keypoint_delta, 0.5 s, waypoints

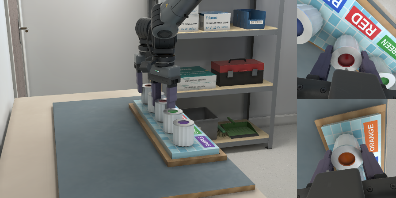R -2 376 1379, 0 100 1, 98 0 21, 54. L 43 376 1195, 0 100 0, 65 0 -76, 54. Base. Camera 474, 0 29 96, 100 1 0

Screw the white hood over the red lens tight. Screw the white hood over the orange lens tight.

R500500501508499577492501423 L499500501434500472573500524 B500500500
